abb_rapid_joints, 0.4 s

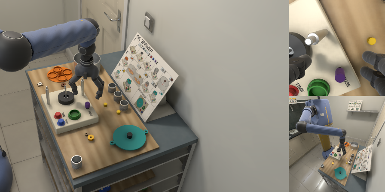R joints 84 30 -101 90 -76 -5 159, 797 -145 116, -1 0 -100, 99 -17 -1, 88, tips 0 -56 177, 15 54 179, -15 54 179. Torso joints 902. Base. Camera 806 -1327 1141, 17 74 -65, 98 -14 11
MoveAbsJ [84.1,30.3,-101.5,90.3,-75.8,-5.1,159.4], vmax, fine, tool0;
g_MoveTo 87.9;
Set_thumb [0.0,-56.3,177.0];
Set_index [15.2,54.1,178.6];
Set_middle [-15.2,54.1,178.6];
Set_torso [901.9];
Set_base [0.0,0.0,0.0];

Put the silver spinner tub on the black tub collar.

MoveAbsJ [88.6,19.0,-107.8,87.1,-72.1,-0.3,147.3], vmax, fine, tool0;
g_MoveTo 152.3;
Set_thumb [0.0,-89.1,177.5];
Set_index [15.2,89.7,178.0];
Set_middle [-15.2,89.8,178.0];
Set_base [-0.1,0.2,0.0];
